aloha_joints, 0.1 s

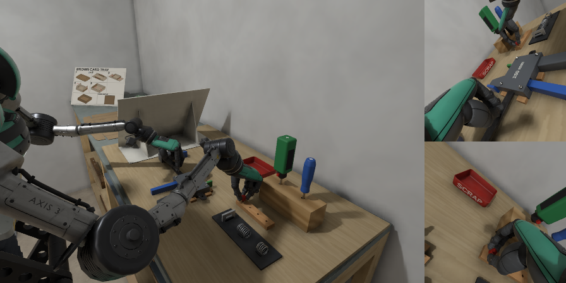R joints 44 24 -43 78 23 -66 35, 612 -148 47, 0 1 -100, 100 1 0, 7, tips 15 35 124, 24 55 125, 7 59 125, -10 43 56, -22 42 51. L joints 19 39 -31 102 48 -43 -9, 515 131 43, 22 -16 -96, -76 59 -27, 0, tips 15 -48 122, 24 -51 126, 5 -48 124, -10 -43 56, -22 -42 51. Torso joints 340. Base. Camera 188 -630 508, 50 77 -40, 84 -54 0
[0.331, 0.681, -0.545, 1.785, 0.842, -0.749, -0.150, 0.00, 0.015, -0.048, 0.122, 0.024, -0.051, 0.126, 0.005, -0.048, 0.124, -0.010, -0.043, 0.056, -0.022, -0.042, 0.051, 0.766, 0.425, -0.759, 1.365, 0.406, -1.146, 0.609, 0.07, 0.015, 0.035, 0.124, 0.024, 0.055, 0.125, 0.007, 0.059, 0.125, -0.010, 0.043, 0.056, -0.022, 0.042, 0.051, 0.340, 0.000, 0.000, 0.000]

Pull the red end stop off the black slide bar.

[0.331, 0.680, -0.547, 1.779, 0.843, -0.748, -0.153, 0.00, 0.017, -0.060, 0.116, 0.021, -0.040, 0.121, 0.005, -0.041, 0.120, -0.011, -0.043, 0.057, -0.021, -0.042, 0.052, 0.764, 0.425, -0.760, 1.369, 0.403, -1.148, 0.613, 0.00, 0.015, 0.047, 0.120, 0.022, 0.050, 0.123, 0.006, 0.051, 0.122, -0.010, 0.043, 0.055, -0.021, 0.041, 0.052, 0.340, 0.000, 0.000, 0.000]
